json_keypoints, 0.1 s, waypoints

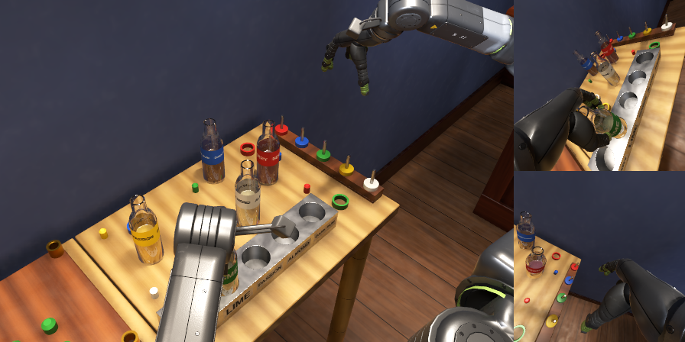R 570 -108 246, 0 0 -100, 100 0 0, 96, tips 15 -12 123, 23 106 124, 6 106 125, -10 40 66, -21 39 60. L 393 314 133, 0 -1 -100, -89 46 -1, 44, tips 15 -17 124, 25 -75 126, 7 -76 126, -10 -42 56, -22 -41 51. Base. Camera -27 530 775, 60 -41 -69, -56 -83 0
{"right": {"points": [569.9, -107.7, 365.7, 511.6, -107.9, 245.8, 627.6, -107.9, 245.5], "thumb": [15.0, -12.3, 123.0], "index": [23.2, 105.5, 124.3], "middle": [5.9, 106.1, 125.3], "ring": [-10.1, 40.1, 66.4], "little": [-21.4, 39.3, 59.8]}, "left": {"points": [392.5, 315.0, 253.5, 364.6, 328.4, 133.2, 421.3, 299.0, 133.8], "thumb": [15.3, -16.6, 124.2], "index": [24.6, -75.2, 125.6], "middle": [6.7, -75.6, 125.5], "ring": [-10.4, -42.0, 56.1], "little": [-21.9, -41.3, 50.8]}, "base": [0.0, 0.0, 0.000]}

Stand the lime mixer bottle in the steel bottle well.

{"right": {"points": [569.9, -108.0, 365.4, 511.7, -108.1, 245.5, 627.7, -108.1, 245.3], "thumb": [14.9, -11.9, 123.1], "index": [22.6, 105.6, 124.3], "middle": [5.4, 106.2, 125.3], "ring": [-10.1, 40.2, 66.4], "little": [-21.2, 39.3, 59.8]}, "left": {"points": [392.7, 313.3, 243.5, 371.0, 325.1, 123.5, 414.9, 302.3, 123.5], "thumb": [16.7, -39.1, 119.2], "index": [21.6, -62.2, 122.6], "middle": [6.0, -63.0, 122.3], "ring": [-10.6, -42.2, 55.8], "little": [-21.5, -41.3, 50.7]}, "base": [0.2, -0.1, 0.000]}
